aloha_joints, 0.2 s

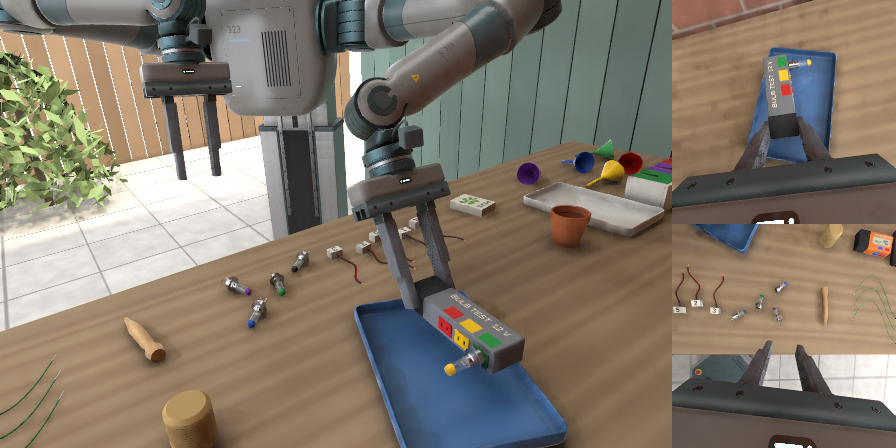R joints 101 10 -94 99 -91 82 46, 589 72 194, 20 7 -98, 68 -73 9, 44. L joints 101 53 -120 100 60 -70 -81, 692 451 65, 37 33 -87, 67 -74 0, 48. Torso joints 690. Camera 1232 487 416, -87 -26 -41, -26 96 -6
[1.755, 0.919, -2.097, 1.753, 1.055, -1.213, -1.406, 0.37, 1.766, 0.178, -1.643, 1.733, -1.593, 1.429, 0.810, 0.34, 0.690]

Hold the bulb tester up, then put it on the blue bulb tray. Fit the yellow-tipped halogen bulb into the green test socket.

[1.729, 0.952, -2.110, 1.758, 0.997, -1.093, -1.545, 0.29, 1.765, 0.178, -1.644, 1.733, -1.593, 1.429, 0.810, 0.34, 0.690]
